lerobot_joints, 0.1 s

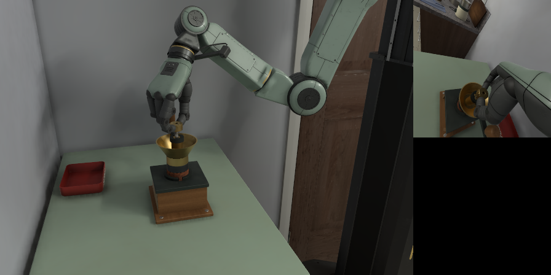R joints 16 13 115 33 -105 -47, 555 -11 199, 0 0 -100, 68 73 0, 11, tips 22 34 129, 24 75 131, 8 54 76, -14 51 67. Torso joints 726. Camera 704 761 504, -26 -89 -38, -96 28 0
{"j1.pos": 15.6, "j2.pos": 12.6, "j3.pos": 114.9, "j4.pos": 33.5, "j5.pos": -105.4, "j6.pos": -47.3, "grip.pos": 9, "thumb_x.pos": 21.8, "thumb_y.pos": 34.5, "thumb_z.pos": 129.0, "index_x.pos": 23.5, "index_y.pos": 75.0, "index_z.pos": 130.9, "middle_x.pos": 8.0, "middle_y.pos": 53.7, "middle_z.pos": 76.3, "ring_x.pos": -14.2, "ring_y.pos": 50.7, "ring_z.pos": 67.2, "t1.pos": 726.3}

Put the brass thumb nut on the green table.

{"j1.pos": 15.8, "j2.pos": 13.4, "j3.pos": 114.4, "j4.pos": 34.4, "j5.pos": -106.7, "j6.pos": -48.5, "grip.pos": 0, "thumb_x.pos": 23.2, "thumb_y.pos": 43.8, "thumb_z.pos": 125.2, "index_x.pos": 25.6, "index_y.pos": 63.1, "index_z.pos": 125.0, "middle_x.pos": 8.0, "middle_y.pos": 53.2, "middle_z.pos": 77.0, "ring_x.pos": -14.2, "ring_y.pos": 50.8, "ring_z.pos": 67.1, "t1.pos": 726.3}
